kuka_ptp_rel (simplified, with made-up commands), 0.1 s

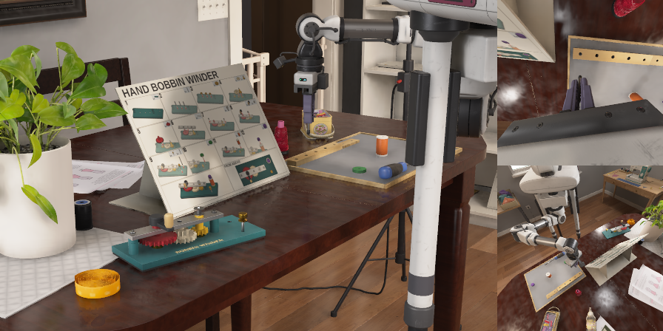R joints 41 106 -82 109 -73 91 21, 683 129 132, 2 0 -100, 75 -66 1, 5. Torso joints 660. Base. Camera -1139 999 583, 90 -35 -27, -37 -93 -1

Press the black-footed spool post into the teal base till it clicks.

PTP_REL {A1 -1.57, A2 1.01, A3 0.87, A4 1.45, A5 1.28, A6 -0.11, A7 3.25}
GRIP(0.1)
